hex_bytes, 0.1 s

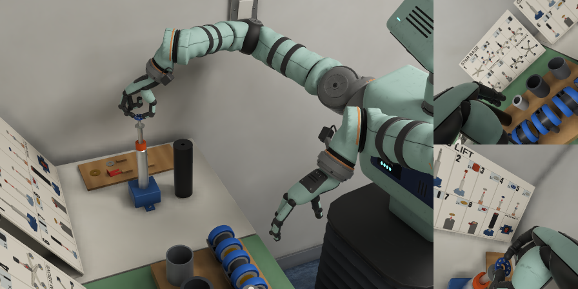R -170 626 1025, 2 99 -17, -98 6 20, 10, tips 14 23 91, 15 53 92, 5 38 53. L 162 618 666, 0 100 0, 87 0 50, 81, tips 13 10 103, 18 -89 104, 3 -89 105. Base. Camera 873, 2 56 83, 100 -3 0

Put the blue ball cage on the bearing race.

7F0803847800800800FFF800800800800800800800800800800800800800800800000800800800800800800800800800800800800
